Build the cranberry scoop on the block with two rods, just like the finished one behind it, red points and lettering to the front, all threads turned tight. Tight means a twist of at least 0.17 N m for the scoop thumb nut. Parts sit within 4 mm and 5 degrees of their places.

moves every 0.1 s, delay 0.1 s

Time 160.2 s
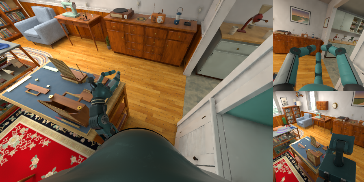C554 R473590342550485585584532456018t500483652i515508652m485509653e493651251

B500500582
B500500582
B500500581
B501500579
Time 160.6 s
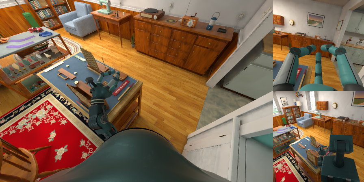C554 R472590343550484585584532456018t500483652i515508652m485509653e490651254

B501500578
B501501574
B500501568
B500501560
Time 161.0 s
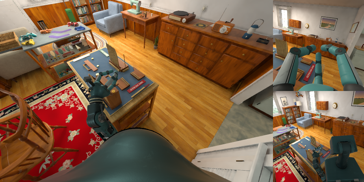C553 R467590346550484585584533456018t500483652i515508652m485509653e483651259

B500501554
B500501546
B499501538
B499501529
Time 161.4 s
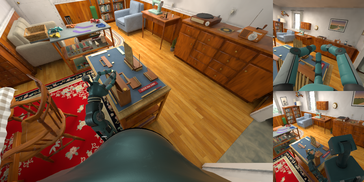C554 R466590347550484585584532456018t500483652i515508652m485509653e482650259

R501503500 B500501520
B500501510
R506501498
hold
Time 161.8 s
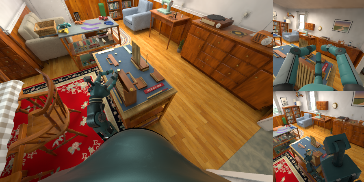C554 R471591344550485585584531456018t500483652i515508652m485509653e491651253

hold
hold
hold
R501501500500501500500
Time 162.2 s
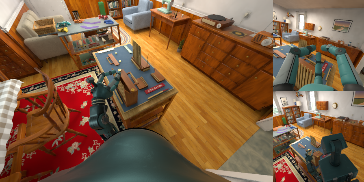C554 R474590342550485585584532456018t500483652i515508652m485509653e493651251

hold
hold
hold
R495503503 B502500505
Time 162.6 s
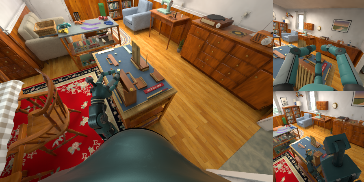C554 R472590344551484585584532456018t500483652i515508652m485509653e489651254

B508500519
B516501537
B523501548
B525501549
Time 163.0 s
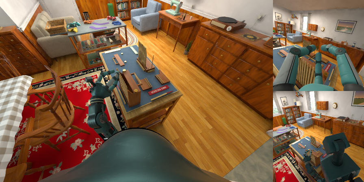C554 R470589345551484585584533456018t500483652i515508652m485509653e487651257

B522500542
B516500531
B509500517
B502499511
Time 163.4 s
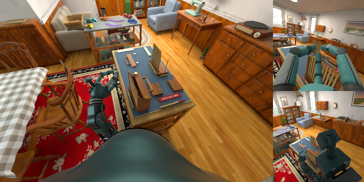C555 R473591342550485585584530455018t500483652i515508652m485509653e496651248

B502499522
B505500542
R502503504 B508500556
R491506509 B510500562
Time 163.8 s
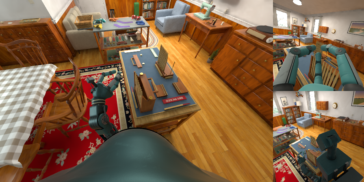C554 R473590342551485585584533456018t500483652i515508652m485509653e491651253

B511500563
B510500558
B508500547
B505500531
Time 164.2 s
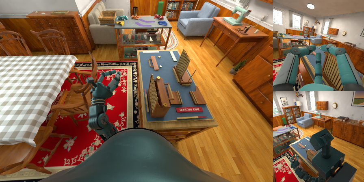C554 R474590342551484585584532456018t500483652i515508652m485509653e494651251

B502499514
R499503503
hold
hold
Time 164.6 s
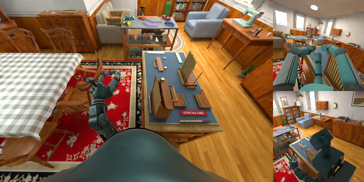C554 R474590342551485585584532456018t500483652i515508652m485509653e494651251

hold
hold
hold
hold
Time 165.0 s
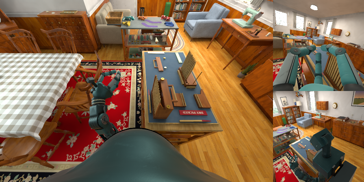C554 R474590342551485585584532456018t500483652i515508652m485509653e493651251

hold
hold
R505510502496500500500 B500500500
R510521506491501500500
